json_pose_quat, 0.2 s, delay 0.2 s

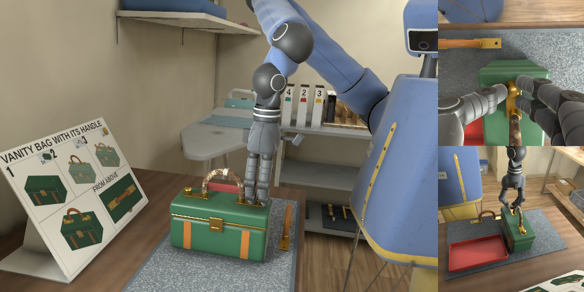R 480 257 162, 0 0 -100, 20 98 0, 10, tips 0 -16 176, 15 16 178, -15 16 178. Camera 497 1051 496, 10 -96 -27, -99 -12 5
{"arm": {"position": [0.480, 0.257, 0.162], "rotation": [0.001, -0.100, -0.995, -0.002], "gripper": 0.010, "thumb": [0.000, -0.016, 0.176], "index": [0.015, 0.016, 0.178], "middle": [-0.015, 0.016, 0.178]}}

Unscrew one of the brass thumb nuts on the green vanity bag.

{"arm": {"position": [0.483, 0.257, 0.162], "rotation": [0.000, 0.216, -0.976, -0.005], "gripper": 0.000, "thumb": [0.000, -0.002, 0.170], "index": [0.015, 0.004, 0.174], "middle": [-0.015, 0.004, 0.173]}}
